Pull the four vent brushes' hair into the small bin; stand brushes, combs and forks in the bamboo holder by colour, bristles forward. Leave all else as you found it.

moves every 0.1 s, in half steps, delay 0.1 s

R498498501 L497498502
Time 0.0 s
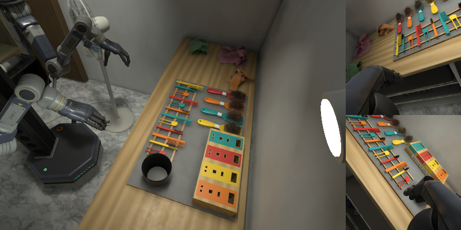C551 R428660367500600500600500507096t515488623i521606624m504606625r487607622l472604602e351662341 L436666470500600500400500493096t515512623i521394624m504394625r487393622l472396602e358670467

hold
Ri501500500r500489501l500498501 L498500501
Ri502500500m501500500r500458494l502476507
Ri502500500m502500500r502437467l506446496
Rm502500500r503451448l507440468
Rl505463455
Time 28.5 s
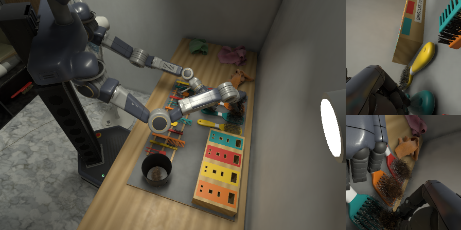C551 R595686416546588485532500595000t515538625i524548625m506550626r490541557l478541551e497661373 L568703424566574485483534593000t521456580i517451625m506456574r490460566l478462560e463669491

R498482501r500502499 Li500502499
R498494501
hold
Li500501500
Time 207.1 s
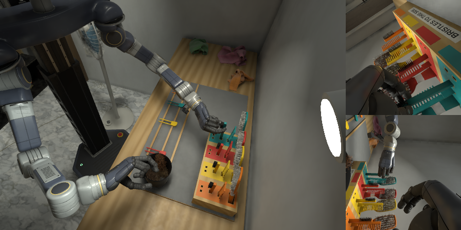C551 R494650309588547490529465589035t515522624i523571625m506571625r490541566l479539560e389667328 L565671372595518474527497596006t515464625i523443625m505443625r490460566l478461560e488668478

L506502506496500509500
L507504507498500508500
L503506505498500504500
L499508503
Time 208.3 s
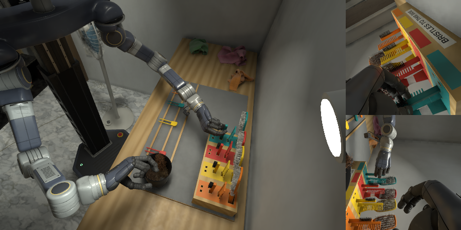C551 R494650309588547490529465589035t515522624i523571625m506571625r490541566l479539560e389667328 L567677373594522473527501596006t515464625i523443625m505443625r490460566l478461560e489667479

L498510501
L497510502
L497510502
L498508501
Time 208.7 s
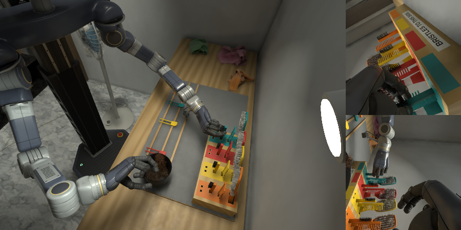C551 R494650309588547490529465589035t515522624i523571625m506571625r490541566l479539560e389667328 L567680373594522473527501596006t515464625i523443625m505443625r490460566l478461560e488668479

hold
hold
Lt498498499i499500500m499500500
L498500501t499499500
L497502502t500499500i501500500m501500500
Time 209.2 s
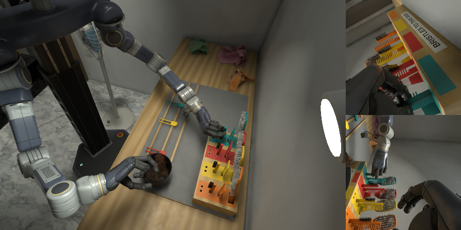C551 R494650309588547490529465589035t515522624i523571625m506571625r490541566l479539560e389667328 L567680373594522473527501596008t515465625i522442625m504442625r490460566l478461560e488668479

L492498503t501501500i501499500m501499500
L488490503t501502500i500498500m500498500
L481478507t500503500i500496500m499496500
L473466513500500504500t500505500i500495500m500495500
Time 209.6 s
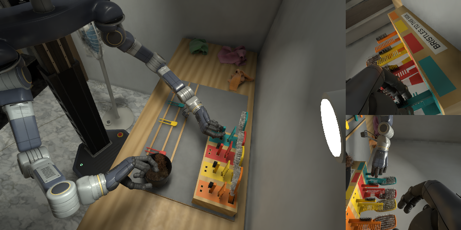C551 R494650309588547490529465589035t515522624i523571625m506571625r490541566l479539560e389667328 L565679374594522473527501596012t515467625i523441625m504440626r490460566l478461560e486669480

L464456521504500517500t500504499m501496500
L458450531509500530500t500502499i501498500m502498500e520466532
L455452538512500537500e533450536
L456454540511502540500e541438535
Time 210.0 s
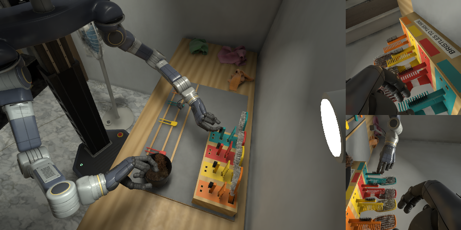C551 R494650309588547490529465589035t515522624i523571625m506571625r490541566l479539560e388667328 L557670379589538474527501596020t515471624i523436625m506436626r490460566l478461560e489662487

L458454539512502542500
L460456535513500539500
L473472522509500525500
hold
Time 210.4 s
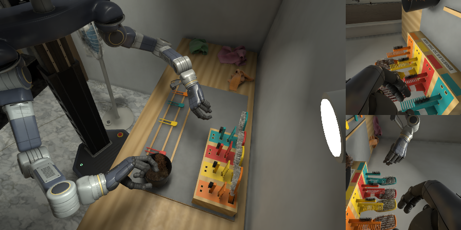C551 R494650309588547490529465589035t515522624i523571625m506571625r490541566l479539560e389667328 L548662387574564478528500596020t515471624i524436625m506436626r490460566l478461560e496650493

hold
hold
hold
hold
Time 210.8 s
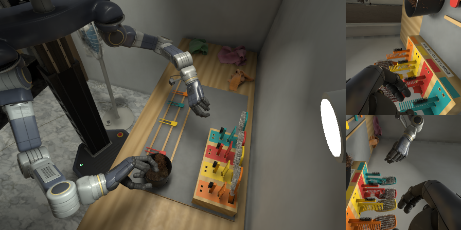C551 R494650309587547490529465589035t515522624i523571625m506571625r490541566l479539560e389667328 L547662387573565479528500596020t515471624i524436625m506436626r490460566l478461560e497650492

Li500498501
Lt499508502i499489503m500505496
Lt499523502i497474502m499519478
Lt500534500i496466499m500521461
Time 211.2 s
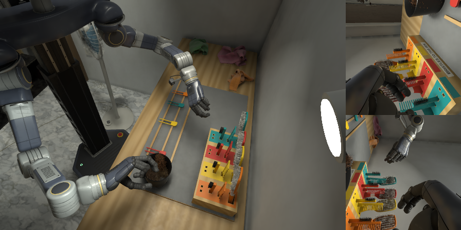C551 R494650309588547490529465589035t515522624i523571625m506571625r490541566l479539560e389667328 L548662387573565479528500596027t515475625i523428628m506440622r490460566l478461560e497650492

Lt501532497i494471496m501513460
Li494484496
Lm500500490
Lm500499495
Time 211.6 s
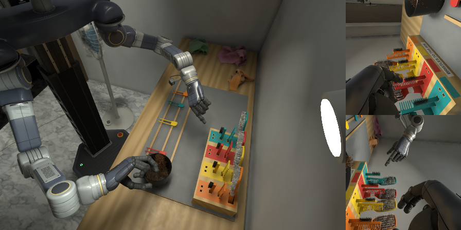C551 R494650309588547490529465589035t515522624i523571625m506571625r490541566l479539560e389667328 L548662387573565479528500596069t515510624i516395624m506458579r490460566l478461560e497650492

hold
Lm500499498
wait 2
L493494538506502520500t500496501i500502500
L488490574510502538500t500486501i500510501
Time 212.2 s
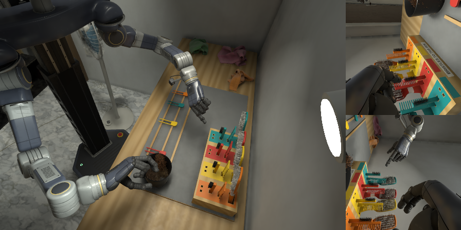C551 R494650309588547490529465589035t515522624i523571625m506571625r490541566l479539560e389667328 L547662388571567479528500596071t515512623i515396624m506456575r490460566l478461560e497648494

L487486587514502544500t500485501i500512501
L486488585515504545500t500488500i500510500
L486490582515504545500t500489500i500509500
L488494581514504544500t500487500i500510500
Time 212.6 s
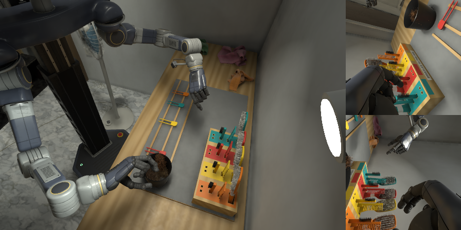C551 R494650309588547490529465589035t515522624i523571625m506571625r490541566l479539560e389667328 L544661407545588485530501595047t515495624i515410626m506456575r490460566l478461560e496640501

L488502579515504545500t500487500i500510500e501470516
L488514579515502545500t500490500i500510500
L489526576516502544500t500498500i500503500l500500499
L490538570516504544500t501485497i501517497m500500497r500500498l500500498
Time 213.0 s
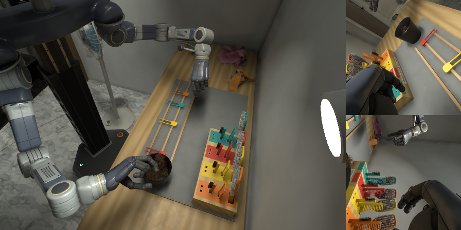C551 R494650309588547490529465589035t515522624i523571625m506571625r490541566l479539560e389667328 L540663425512599495532501595027t515481625i515423626m506456575r490460566l478461560e496636504

L491548568516504544500t500501500i500503500m500500499r500500499l501500500
L490554566516504544500t500487497i501516496m500500499r500500498l501500499
L490554566515504542500t499505501i499495501m500500502r500500501l500500501e515498483
L490556566517504541500e518500477
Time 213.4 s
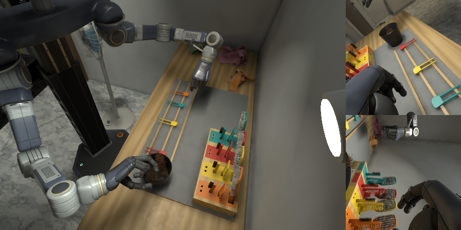C551 R494650309587547490529465589035t515522624i523571625m506571625r490541566l479539560e389667328 L537675440478597506535502594012t515473623i516435624m506456573r490460565l479461559e498636501

L490558566517502541500m500500501l500500501e523502469
L488560560516502540500
L491564541510502527500
L497564521506502513500
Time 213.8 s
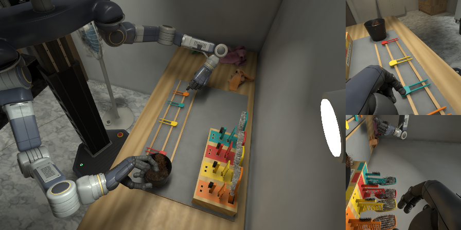C551 R494650309587547490529465589035t515522624i523571625m506571625r490541566l479539560e388667328 L534688454450585517536502593023t515479624i515427626m506456574r490460566l479461560e502639494

L497540507
L497512502
hold
hold
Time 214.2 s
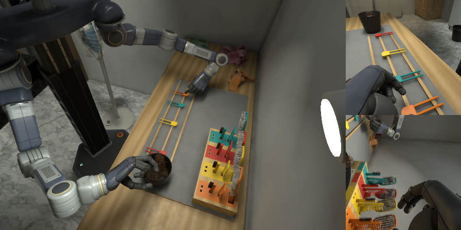C551 R494650309587547490529465589035t515522624i523571625m506571625r490541566l479539560e388667328 L534695456447583519536502593023t515479624i515427626m506457574r490460566l479461560e502640492

hold
hold
L498498497
hold
hold
